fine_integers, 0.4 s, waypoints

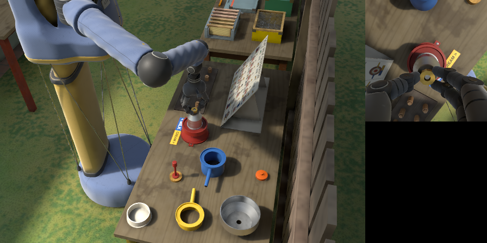R 576 -260 174, 0 0 -100, -95 -31 0, 20, tips 0 -22 176, 15 21 178, -15 20 177. Base. Camera 698 -1681 1507, -9 70 -71, 100 9 -4
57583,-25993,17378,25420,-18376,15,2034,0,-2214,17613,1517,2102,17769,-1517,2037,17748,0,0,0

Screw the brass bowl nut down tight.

57580,-26136,17435,16436,-26795,-3,542,0,-750,17054,1517,1124,17458,-1517,1041,17401,-3,2,-2
